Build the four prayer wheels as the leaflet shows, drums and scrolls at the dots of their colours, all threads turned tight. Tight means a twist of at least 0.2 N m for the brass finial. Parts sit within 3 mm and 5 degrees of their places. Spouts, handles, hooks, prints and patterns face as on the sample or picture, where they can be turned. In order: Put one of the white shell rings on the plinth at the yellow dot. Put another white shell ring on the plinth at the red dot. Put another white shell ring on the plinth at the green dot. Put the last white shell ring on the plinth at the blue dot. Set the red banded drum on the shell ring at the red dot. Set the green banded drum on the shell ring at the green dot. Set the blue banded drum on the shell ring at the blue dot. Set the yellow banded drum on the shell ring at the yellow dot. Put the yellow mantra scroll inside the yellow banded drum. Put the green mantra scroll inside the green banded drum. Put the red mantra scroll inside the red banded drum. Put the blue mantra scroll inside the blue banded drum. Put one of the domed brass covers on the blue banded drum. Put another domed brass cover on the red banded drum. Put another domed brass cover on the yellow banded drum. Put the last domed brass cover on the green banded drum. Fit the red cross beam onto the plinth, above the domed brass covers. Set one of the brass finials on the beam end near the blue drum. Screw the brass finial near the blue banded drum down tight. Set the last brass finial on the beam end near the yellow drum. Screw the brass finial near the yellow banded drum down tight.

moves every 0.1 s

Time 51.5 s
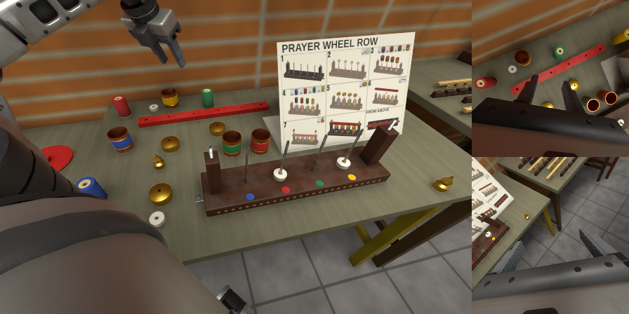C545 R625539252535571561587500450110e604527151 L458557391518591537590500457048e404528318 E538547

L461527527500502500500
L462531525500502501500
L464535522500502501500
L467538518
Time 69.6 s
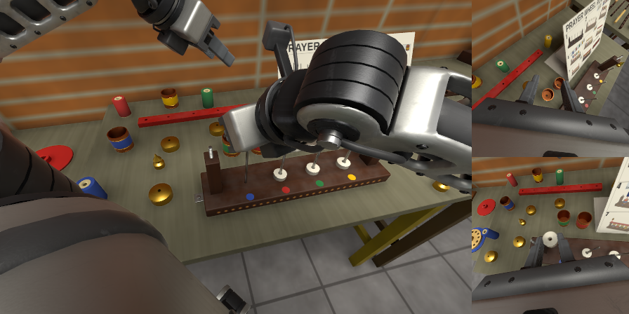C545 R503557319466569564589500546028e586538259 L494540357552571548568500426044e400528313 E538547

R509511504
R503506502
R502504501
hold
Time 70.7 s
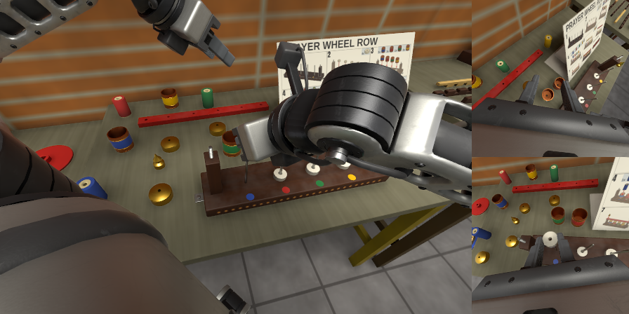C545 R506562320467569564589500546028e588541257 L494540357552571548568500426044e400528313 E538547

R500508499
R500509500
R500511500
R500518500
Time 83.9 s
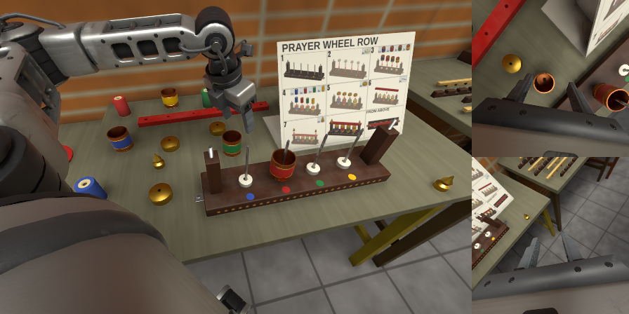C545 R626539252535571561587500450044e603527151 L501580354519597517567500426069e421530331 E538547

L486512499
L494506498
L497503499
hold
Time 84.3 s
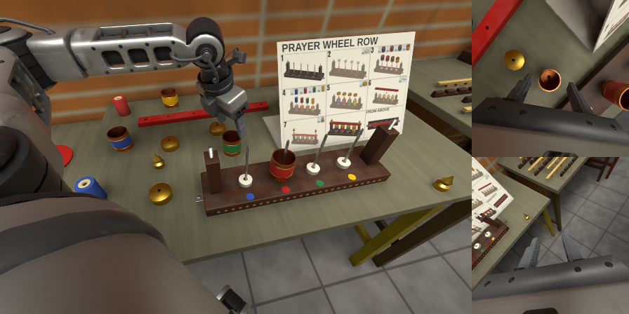C545 R626539252535571561587500450044e603527151 L498582353519596518567500426069e417531329 E538547

hold
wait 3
L500504500
L500509500
L500516500e499500500
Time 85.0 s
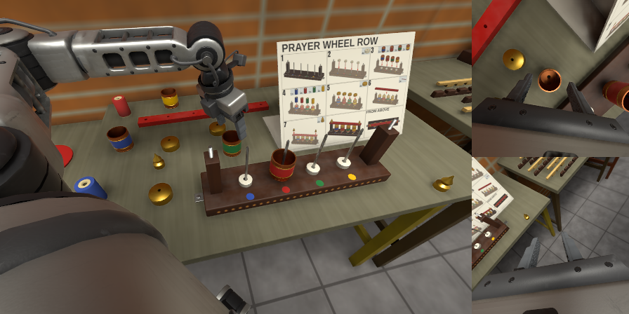C545 R626539252535571561587500450044e604527151 L498584353519597518567500426069e417531329 E538547

L500519500
L501516500
L500512500499500500500
L500508500
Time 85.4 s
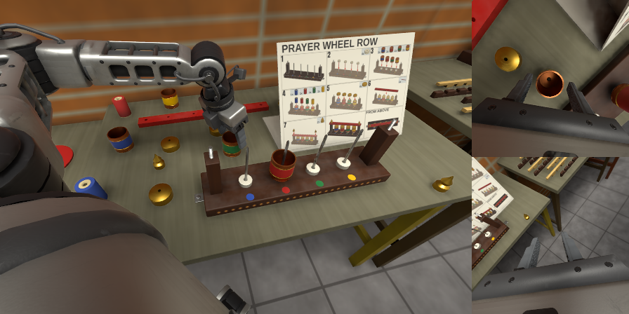C545 R626540252535571561587500450044e603527151 L499591353519597517567500426069e418532329 E538547

L500506500
hold
hold
L500500500500500500496
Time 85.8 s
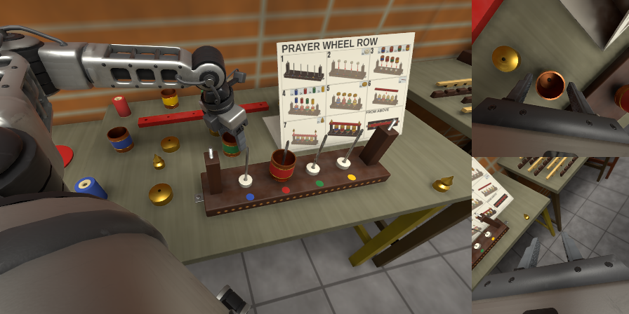C545 R626540252535571561587500450044e603527151 L499593353519597517567500426069e418533329 E538547

hold
L500500500500500500496
hold
L500500500500500500496
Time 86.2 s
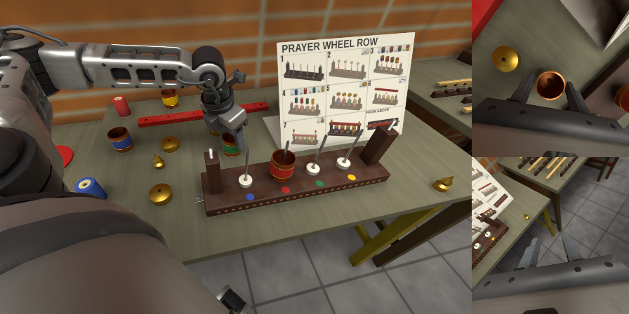C545 R626540252535571561587500450044e603527151 L499593353519597517567500426061e418533329 E538547

hold
L500500500500500500496
hold
L500500500500500500496
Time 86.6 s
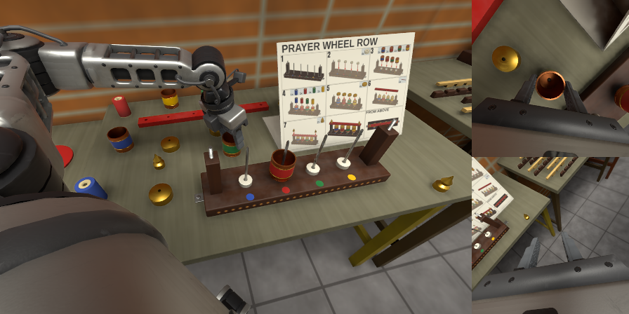C545 R626540252535571561587500450044e603527151 L499593353519597517567500426053e418533329 E538547

hold
L500500500500500500496
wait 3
L500494500
L501486500
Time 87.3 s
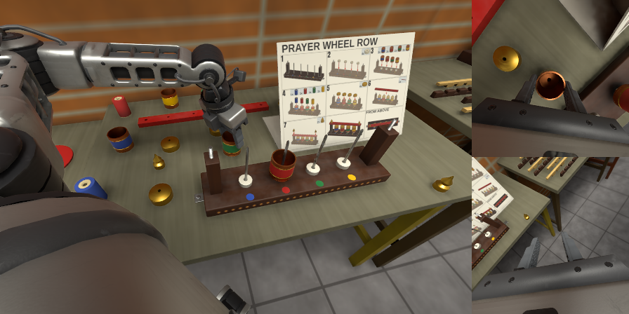C545 R626540252535571561587500450044e603527151 L499591353519597517567500426051e418532329 E538547

L507475497
L515467492
L525463488
L532464484
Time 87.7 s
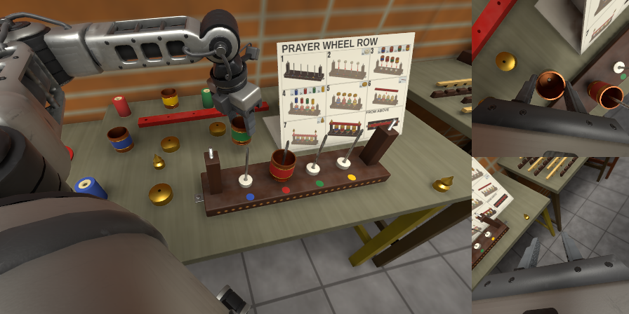C545 R626540252535571561587500450044e603527151 L507577349519597517567500426051e423530332 E538547

Re500501500 L535467482e534487516
L537469482e538486515
Re501502502 L538470481e541485514
L540472480
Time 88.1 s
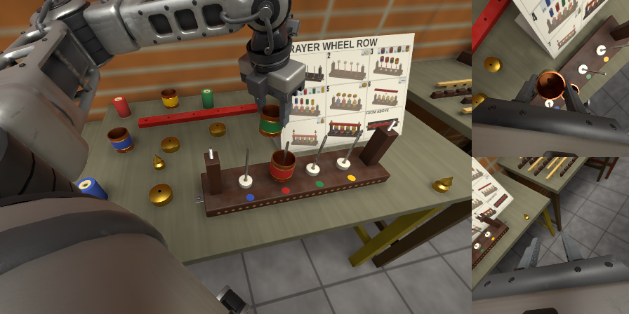C545 R626540252535571561587500450044e603527151 L523564341519597517567500426051e440524338 E538546

L541474480
R500500500 L541476480
L539482480
L536488482
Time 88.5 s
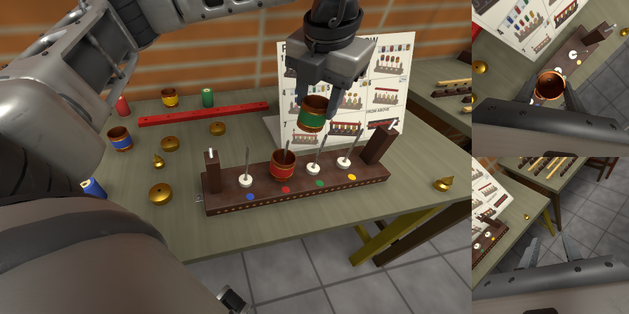C545 R626539252535571561587500450044e604527151 L541554332519597517567500426051e460518340 E538547

L526495487
L515500493
L506502497
L503501499
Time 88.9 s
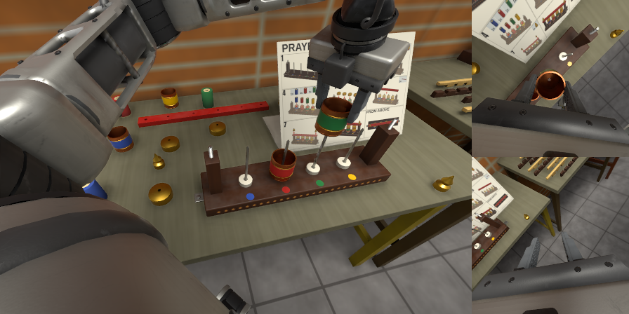C545 R625539252535571561587500450044e604527151 L547554329519597517567500426051e468517339 E538547

hold
hold
L500500500
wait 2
L500503499
L499507499
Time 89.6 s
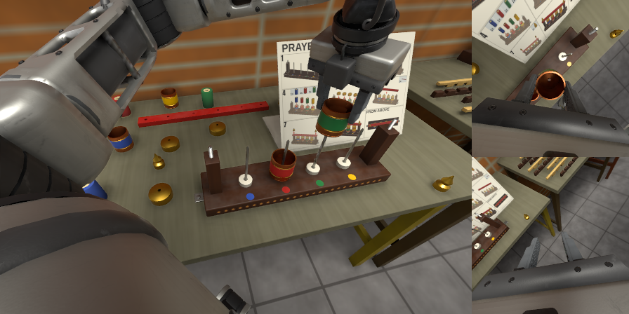C545 R625539252535571561587500450044e604527151 L547554329519597517567500426051e469517339 E538547

L499509500
L500510500
L500511500
L500514500
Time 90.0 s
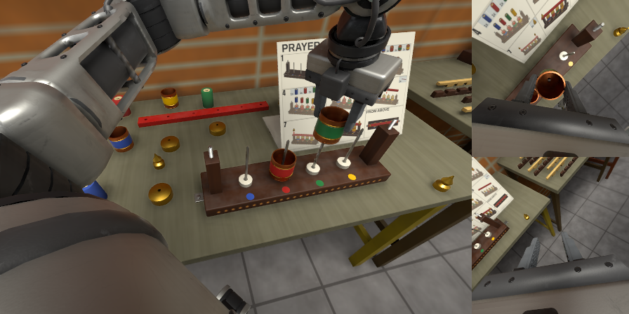C545 R626539252535571561587500450044e604527151 L547559329519597517567500426051e468519339 E538547

L500522500
L500531499
L500536500e496515502
L500536500e498513501
